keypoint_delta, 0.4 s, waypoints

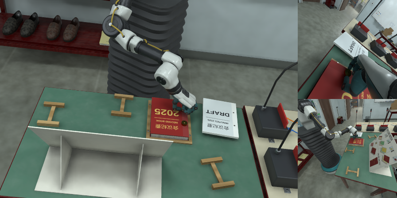R 252 968 1032, -2 100 1, 99 2 -10, 10, tips 17 30 105, 18 65 106, 6 44 67, -10 41 60, -21 40 54. Base. Camera 991, 7 66 75, 99 -11 0

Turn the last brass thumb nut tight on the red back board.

R497499502520501511488500488t500505499i500494499m500501496r500501497l500501497 B500500500
